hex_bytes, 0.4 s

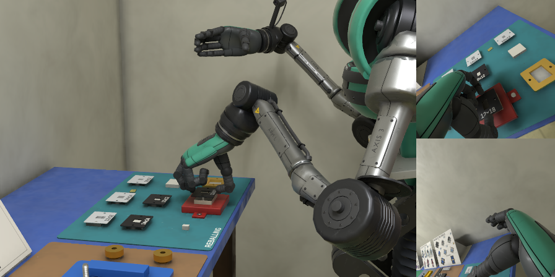R 32 137 1517, -34 14 -93, -93 -17 32, 96, tips 15 -12 123, 21 106 124, 4 106 125, -13 107 122, -28 104 102. L -10 395 1169, 4 100 8, 98 -2 -22, 24, tips 16 -19 107, 16 -73 108, 6 -43 69, -10 -41 62, -22 -40 56. Camera 420, 0 24 97, 100 1 0

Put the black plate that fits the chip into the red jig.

8008007FF8008008000008008008008008008008008008008008008008008008007FD7FE844800800800CC18007EE7F980C8127F88008008008018027EB800800800
